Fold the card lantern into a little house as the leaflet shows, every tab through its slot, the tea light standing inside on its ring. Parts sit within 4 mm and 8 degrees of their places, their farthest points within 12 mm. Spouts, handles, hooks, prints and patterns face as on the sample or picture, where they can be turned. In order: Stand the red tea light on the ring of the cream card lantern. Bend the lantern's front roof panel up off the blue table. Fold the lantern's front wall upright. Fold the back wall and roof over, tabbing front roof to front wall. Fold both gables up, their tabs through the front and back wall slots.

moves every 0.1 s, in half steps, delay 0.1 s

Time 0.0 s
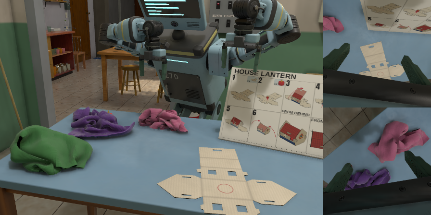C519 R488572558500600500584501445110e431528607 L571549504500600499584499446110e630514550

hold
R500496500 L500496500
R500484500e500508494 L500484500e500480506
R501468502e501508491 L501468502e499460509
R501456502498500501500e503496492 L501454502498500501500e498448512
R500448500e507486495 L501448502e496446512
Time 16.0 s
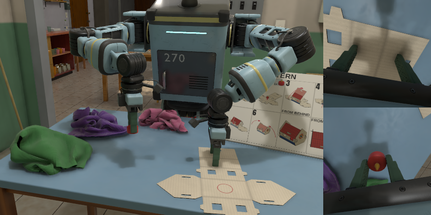C519 R476594458500600500528500404037e423529514 L548623463500600499507501600080e608523477

L441512546
L436512548501496502500
L435512551500494500500e439510495
L432512554e434510497
R507502497500502500500 L432510554500496500500
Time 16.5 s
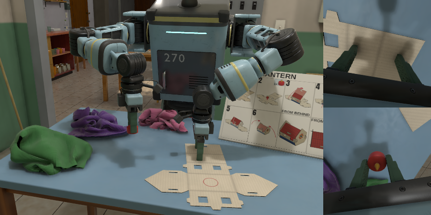C519 R476594458500600500528500404037e423528514 L532623474500600499503501600080e593525475

R519502494 L433510552503496501500
R537504489500506500500 L434510549503496501500
R550506484500510500500 L439510547500496500500
R561510479500510500500 L449510539
R569512478500512500500 L461510531503498501500
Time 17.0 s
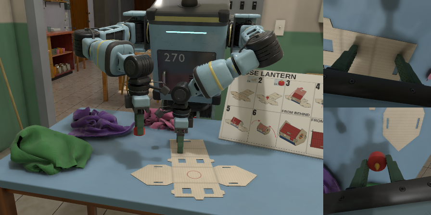C519 R483595456500600500524500403037e430529510 L517623485500600499500501600080e581527476

R573516478500512500500 L475506519
R573520478497512499500 L488498512500498500500
R571526477497512499500 L499474507
R569528478500512500500 L508448503498498501500e511458495
R566536481500512500500 L531442511
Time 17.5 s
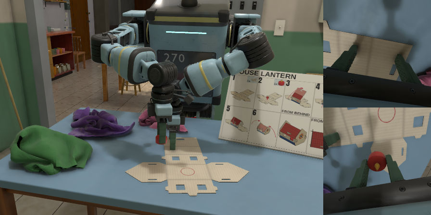C519 R504601449500600500512500401037e452534503 L511619489500600499498501600080e577524476

R557544485500512500500 L554456521497498499500
R538546488500510500500 L566472524496496500500
R523542493500508500500 L565486525
R511534495 L550494520499498498500
R504522498498504501500 L533496512499498498500
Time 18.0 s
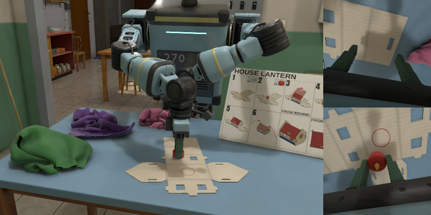C519 R515611446500600500503500400037e465540503 L524610494499600496496504600080e588518475

L516498506
R500502500 L505500502500500500500
hold
hold
R506502498501498497500
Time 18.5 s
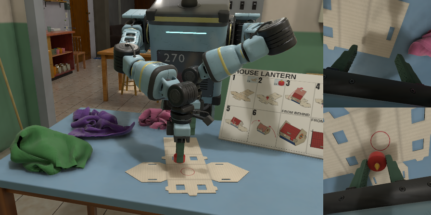C519 R515613446499600500501500400037e466541503 L529610496500600496495504600080e591517475

R515504494
R523508488500498496500
R529514486500496496500
R523522488
R518528490499498498500
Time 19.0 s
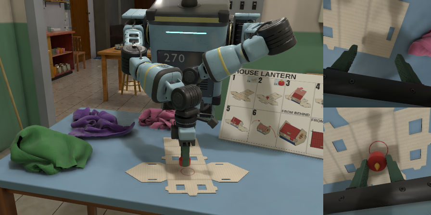C519 R521616443503600501504500400037e476543504 L529610496500600496495504600080e591517475

R508528494
R504524498499500498500
R500516500
R500512500
hold
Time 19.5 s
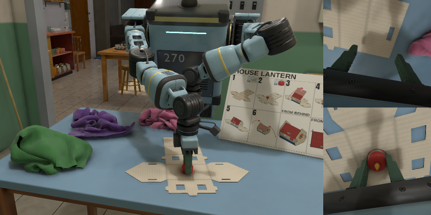C519 R522621443504600500504500400037e480546506 L529610496500600496495504600080e591517475

R500504500500500500509
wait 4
R500500500
hold
hold
hold
R500500500500500500515
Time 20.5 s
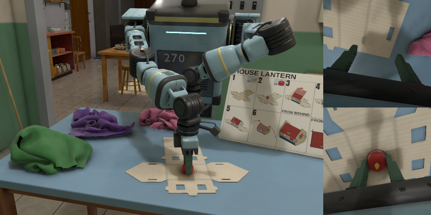C519 R522621443504600500504500400037e480546506 L529610496500600496495504600080e591517475

hold
hold
hold
hold
R498498501500500496500 L498500501
R494494500502500488500 L496502502
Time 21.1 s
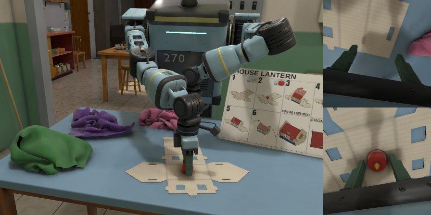C519 R522621443504600500504500400052e480546506 L529610496500600496495504600080e591517475

R482490499502500480500 L492506501
R473488498501500471500 L488508503500498500500
R464490498501500465500 L484510504
R462496498502500462500 L482510503500498500500
R462502496502500462500 L484512502
